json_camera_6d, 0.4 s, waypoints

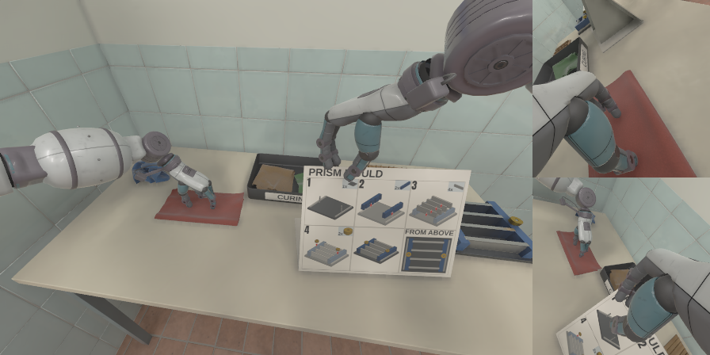R 147 -23 415, 0 77 64, -55 -54 64, 26, tips 22 34 153, 30 81 154, 6 81 154. L -240 98 769, 0 77 64, -99 -6 8, 43, tips 22 -14 153, 21 -101 155, 8 -54 93. Base. Head 6 40. Camera 591, 0 -77 -64
{"right": {"position": [0.147, -0.023, 0.415], "rotation": [-0.837, 0.348, -0.423, -0.547, -0.536, 0.643], "gripper": 0.026, "thumb": [0.022, 0.034, 0.153], "index": [0.030, 0.081, 0.154], "middle": [0.006, 0.081, 0.154]}, "left": {"position": [-0.240, 0.098, 0.769], "rotation": [-0.101, 0.636, -0.765, -0.995, -0.065, 0.077], "gripper": 0.043, "thumb": [0.022, -0.014, 0.153], "index": [0.021, -0.101, 0.155], "middle": [0.008, -0.054, 0.093]}, "base": [0.000, 0.000, 0.000], "head": [0.098, 0.699]}

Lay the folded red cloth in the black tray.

{"right": {"position": [0.147, -0.023, 0.415], "rotation": [-0.837, 0.347, -0.423, -0.547, -0.536, 0.643], "gripper": 0.027, "thumb": [0.022, 0.035, 0.153], "index": [0.030, 0.081, 0.154], "middle": [0.006, 0.082, 0.155]}, "left": {"position": [-0.241, 0.100, 0.771], "rotation": [-0.100, 0.636, -0.765, -0.995, -0.066, 0.076], "gripper": 0.033, "thumb": [0.022, -0.021, 0.153], "index": [0.021, -0.093, 0.155], "middle": [0.008, -0.055, 0.093]}, "base": [0.000, 0.000, 0.000], "head": [0.098, 0.700]}
